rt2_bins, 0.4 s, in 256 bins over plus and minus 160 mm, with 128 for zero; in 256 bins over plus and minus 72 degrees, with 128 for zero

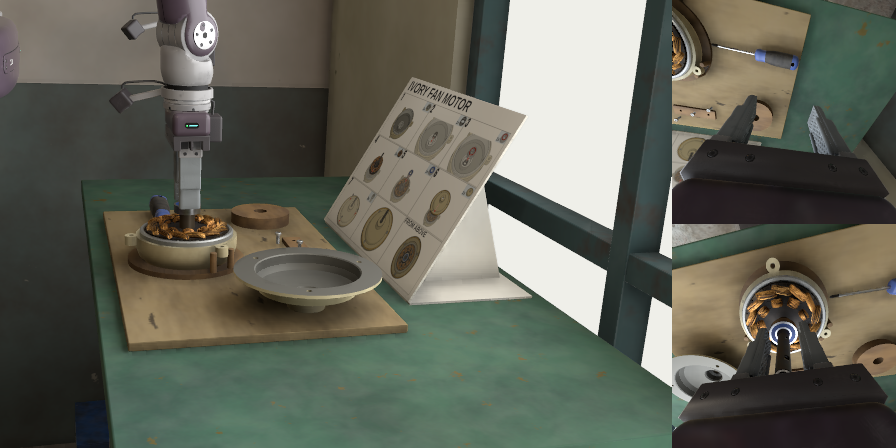R 367 4 927, 1 0 -100, 0 100 0, 39. L 395 252 1004, -1 0 -100, -1 100 0, 70. Base. Camera 199 -1208 1238, 29 92 -27, 96 -29 6

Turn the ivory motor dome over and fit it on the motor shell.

0 128 128 174 128 128 128 147 128 128 128 128 128 128 66 128 128 128
